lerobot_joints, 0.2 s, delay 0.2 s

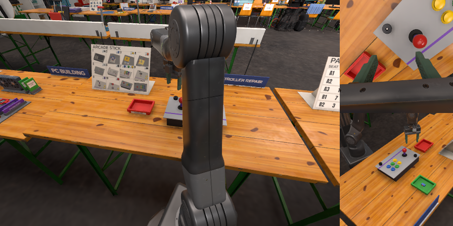R joints -42 31 65 0 84 65, 498 310 184, 0 0 -100, -39 -92 0, 70. Torso joints 380. Base. Camera -94 39 569, 67 33 -67, 45 -90 0
{"j1.pos": -42.2, "j2.pos": 31.1, "j3.pos": 64.7, "j4.pos": 0.0, "j5.pos": 84.4, "j6.pos": 65.0, "grip.pos": 64, "t1.pos": 380.0, "forward.pos": 0.0, "left.pos": 0.0, "turn_left.pos": 0.0}

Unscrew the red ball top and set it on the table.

{"j1.pos": -40.7, "j2.pos": 28.2, "j3.pos": 70.1, "j4.pos": -0.1, "j5.pos": 81.6, "j6.pos": 108.9, "grip.pos": 45, "t1.pos": 380.0, "forward.pos": 0.0, "left.pos": 0.0, "turn_left.pos": 0.0}
